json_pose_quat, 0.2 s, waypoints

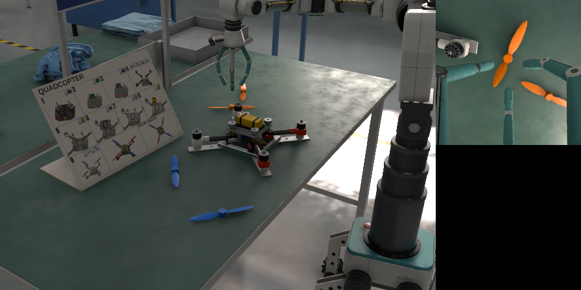R 628 -47 98, 0 0 -100, 29 -96 -1, 53, tips 0 -33 200, 29 16 199, -28 17 199. Base. Camera 52 1594 817, 32 -81 -49, -93 -36 0
{"arm": {"position": [0.628, -0.047, 0.098], "rotation": [0.002, -0.989, -0.148, 0.002], "gripper": 0.053, "thumb": [0.000, -0.033, 0.200], "index": [0.029, 0.016, 0.199], "middle": [-0.028, 0.017, 0.199]}, "base": [0.000, 0.000, 0.000]}

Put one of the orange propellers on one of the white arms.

{"arm": {"position": [0.630, -0.050, 0.074], "rotation": [0.001, -0.990, -0.142, 0.001]}}
